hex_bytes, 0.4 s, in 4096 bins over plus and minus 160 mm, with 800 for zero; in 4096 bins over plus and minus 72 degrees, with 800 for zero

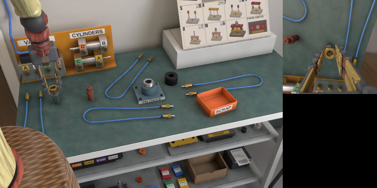R -363 714 920, 0 100 1, -92 0 -39, 34. Camera 1651, -2 64 77, 100 3 0

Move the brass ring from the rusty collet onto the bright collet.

80E7E4851800800800FF5
